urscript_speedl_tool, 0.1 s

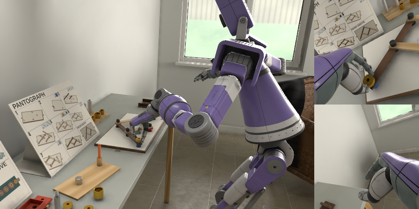R 271 421 1896, -81 58 12, 15 0 99, 19, tips 15 23 124, 15 71 126, 7 44 74, -10 40 66. L -58 549 1217, 0 100 0, 100 0 -2, 5, tips 2 -32 124, 29 -60 125, 7 -44 70, -10 -41 62. Base. Camera 1422, 1 30 95, 100 -4 0

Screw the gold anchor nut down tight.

speedl(in_tool([0.000, 0.000, 0.000, 0.00, 0.00, 0.00]), a=5) # right
rq_move(205) # right
set_thumb([0.000, 0.000, 0.000]) # right
set_index([0.000, 0.000, 0.000]) # right
set_middle([0.000, 0.000, 0.000]) # right
set_ring([0.000, 0.000, 0.000]) # right
speedl(in_tool([0.000, 0.000, 0.000, 0.00, 0.00, 0.00]), a=5) # left
rq_move(244) # left
set_thumb([-0.025, 0.016, -0.001]) # left
set_index([0.018, -0.025, -0.003]) # left
set_middle([0.000, 0.000, 0.000]) # left
set_ring([0.000, 0.000, 0.000]) # left
set_base([0.000, 0.000, 0.00])
